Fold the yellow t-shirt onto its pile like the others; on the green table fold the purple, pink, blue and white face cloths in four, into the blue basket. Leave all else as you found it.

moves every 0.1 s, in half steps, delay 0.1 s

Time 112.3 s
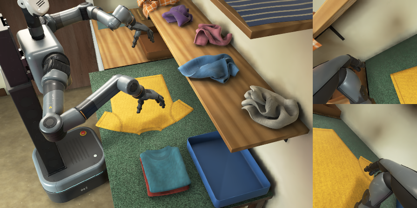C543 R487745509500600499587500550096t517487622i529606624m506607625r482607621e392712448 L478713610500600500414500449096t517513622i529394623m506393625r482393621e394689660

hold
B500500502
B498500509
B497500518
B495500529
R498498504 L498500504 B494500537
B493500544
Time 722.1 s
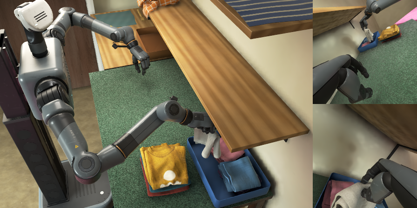C543 R550722448535593510593465492000t511536622i524553624m506545563r486543556e438705394 L476734570510598480427521565014t516475623i525433624m506456575r487460566e374683631

R509526504498500506500
R514522503
R519520506499500502500
R523518507
R523518507499500502500
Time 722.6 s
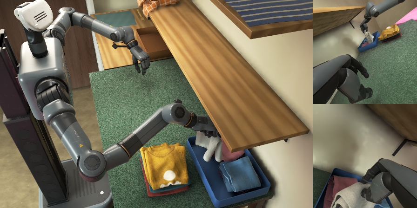C543 R554729449531595509595470492000t511536622i524552624m506545563r486543556e441707397 L476734570510598480427521565014t516475623i525433624m506456575r487460566e374683631

R521518506
R521518506
R521516506
R520518508499500502500
R521518506
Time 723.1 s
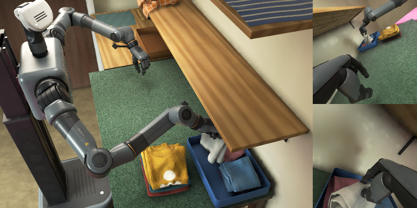C543 R560734451530595508595471492000t511536622i524552624m506545563r486543556e446709402 L476734570510598480427521565014t516475623i525433624m506456575r487460566e374683631

R521518506
R521518506
R521518506500500500500
R521518506499500502500
R521518506
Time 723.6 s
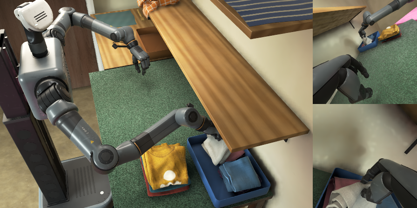C543 R566739453529595508596472492000t511536622i524552624m506545563r486543556e450711408 L476734570510598480427521565014t516475623i525433624m506456575r487460566e374683631

R521518506
R519518506500502500500
R519516506
R520516508499502502500
R521516506
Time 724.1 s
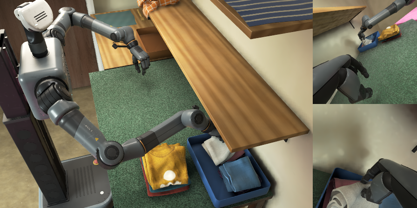C543 R571744454528596508596473492000t511536622i524552624m506545563r486543556e454713413 L476734570510598480427521565014t516475623i525433624m506456575r487460566e374683631

R519516506
R519516506502502501500
R519516506
R514510503500500500500
hold
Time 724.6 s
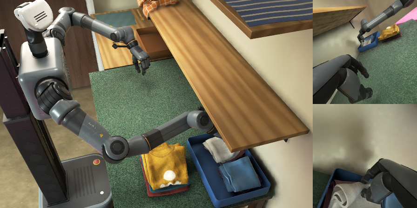C543 R577749456526596508596474490000t511536622i524552624m506545563r486543556e458713420 L476734570510598480427521565014t516475623i525433624m506456575r487460566e374683631

hold
hold
hold
hold
R504498502i499484493
R506498502499500502500t507509498i499492496m500500503r500499502
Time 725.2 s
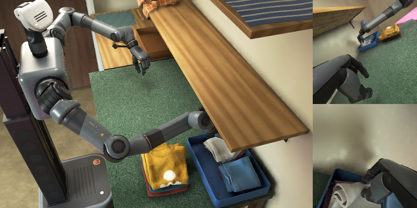C543 R578750456526596508596474491000t511536622i524552624m506545563r486543556e458713421 L476734570510598480427521565014t516475623i525433624m506456575r487460566e374683631

R507498503t507497500i501506499m500500506r500498506
R508500501t506489501i501516500m500499510r500499507
R507500503499500502500t506487501i502516500r500500507
R507498503t503488501i501514501m500500505r500499505
R507494503499500502500t501495500i500506500m500500503r500499504
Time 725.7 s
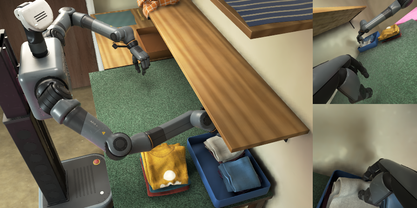C543 R580749457525597507597476491012t516527623i525566624m506544572r487541563e460712423 L476734570510598480427521565014t516475623i525433624m506456575r487460566e374683631

R507492503t500499500i500501500r500499502
R507490503499500502500i500498500m500500501
R506492502
R504496500499500502500t500501500
hold
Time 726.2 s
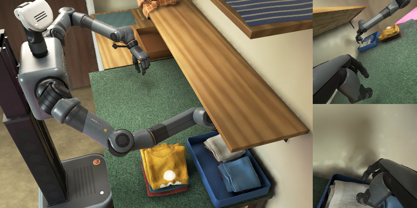C543 R582748458524597507597477491018t517522623i526570625m506544575r487540567e462711425 L476734570510598480427521565014t516475623i525433624m506456575r487460566e374683631

R500498500
hold
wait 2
R494480498501500498500e497492486
R489462495502500494500e492490473
R477456493503500493500
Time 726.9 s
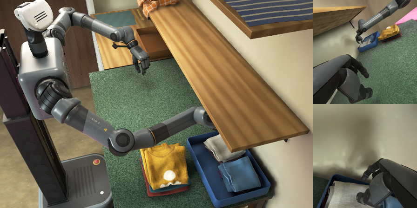C543 R582746457524597507597477491018t517523623i526570625m506544575r487540567e462710424 L476734570510598480427521565014t516475623i525433624m506456575r487460566e374683631

R467458491504500491500
R458464487501500492500
R450472484500500496500
R447474483502498496500
R446474484
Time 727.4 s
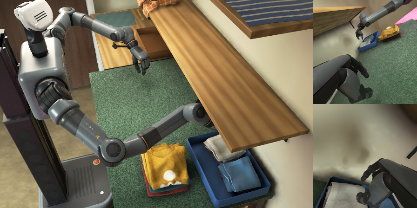C543 R572735455531595508595470490018t517523623i526570625m506544575r487540567e454710412 L476734570510598480427521565014t516475623i525433624m506456575r487460566e374683631

R446474484501498498500
R448476485e462484454
R448478485
R446480484498500504500
R446482484498500506500
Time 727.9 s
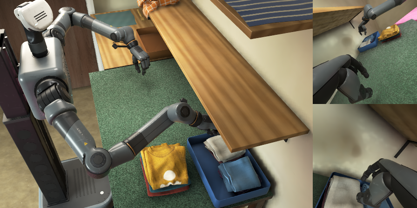C543 R557728451533594509594468491018t517523623i526570625m506544575r487540567e444707400 L476734570510597480427521565014t516475623i525433624m506456575r487460566e374683631

R450484486500500506500
R471490492
R492496499
R500500500
hold
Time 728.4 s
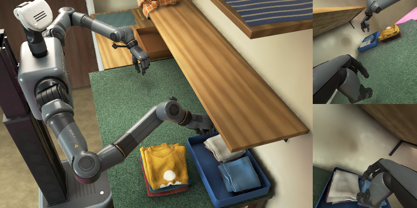C543 R547724448530595509595471492018t517523623i526570625m506544575r487540567e437704393 L476734570510598480427521565014t516475623i525433624m506456575r487460566e374683631

R493498501t499497500i500503500 Lt500504500i500496500
R465486505501500498500t500491500i501509500 L494492500t500509500i501490500
R434476508t499486500i501514500 L489486500t500514500i501485500
R419470508500500496500t500483500i502517500 L487484499t501517500i502483500
R419470513500500496500t500482500i502517500 L487484499t501518500i502483500
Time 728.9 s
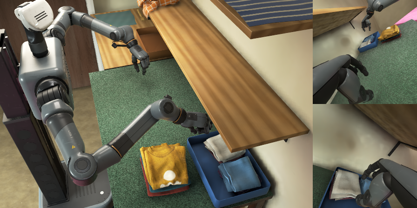C543 R540722449531595509595470492029t517515624i526578625m506544575r487540567e433702390 L475733570510598480427521565026t516483623i526424625m506456575r487460566e373681631

R434480529501496498500t501485500i502517500e472488484 L489486500t500519500i501483500
R449490546498494499500t500483498i501515499e495492496 L489486500t500516499i501486500
R455494553497494501500i501510498e506496500 L489486500t500513498i501491500
R453494552497492501500 L488486502i501493499
R453492552498492499500 L488484502
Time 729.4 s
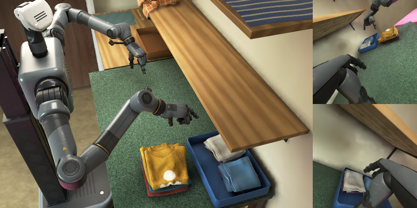C543 R523717459533594509594467495068t517490622i529604624m506544575r487540567e427700387 L472728570510598480427521565065t517509623i529399625m506456575r487460566e370677631

R453492552498492499500 L489484500
R456494549498494499500 L490486498
R460494544497494501500e519536523 L491488501
R469494539498494499500e513610559 L493488501
R477494530498494499500e503658598 L494492500
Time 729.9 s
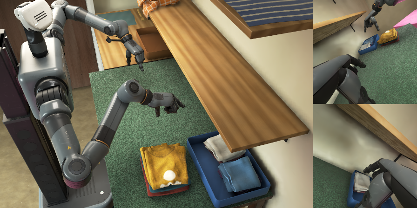C543 R510715472533594509594467502068t517487622i529601625m506544575r487540567e431704390 L469724570510598480427521565070t517512622i529395624m506456575r487460566e367672631

R480496522e494646614 L496494500
R480498522498498499500e490610610 L496494500
R480498522498498499500e486582602 L494494500
R475496529498496499500e480576624 L494492500
R466494540498494499500e469570649 L491488501
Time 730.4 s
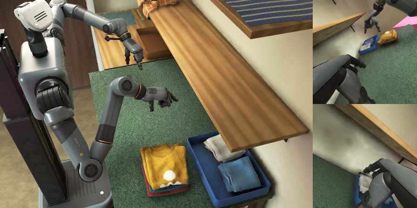C543 R504714479533594509594466506068t517487622i529601625m506544575r487540567e429738418 L468722570510598480427521565070t517512622i529395624m506456575r487460566e365670630

R467494538e470546628 L491490501
R483496521500498500500e484518565
R496500505
hold
hold
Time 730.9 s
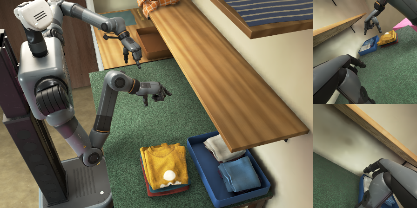C543 R498713486533594509594466509068t517487622i529601625m506544575r487540567e423748442 L466721570510597480427521565070t517512622i529395624m506456575r487460566e364667630

hold
L499498502
R499500502 L499498502
hold
hold
